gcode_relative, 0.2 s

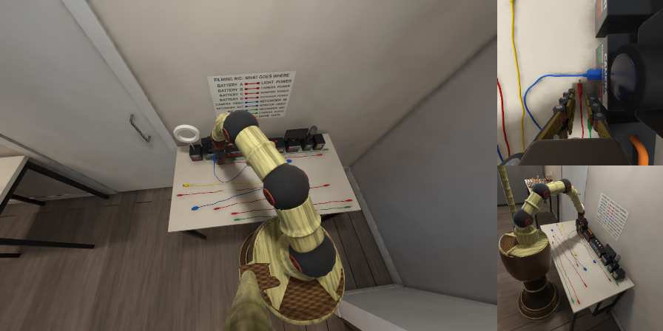R 645 313 58, 4 9 -100, 100 0 4, 21. Base. Head -6 61. Camera 46 189 1051, 48 -6 -88, -11 -99 0

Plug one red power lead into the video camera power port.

G91 G1 X0.9 Y-1.2 Z-11.1
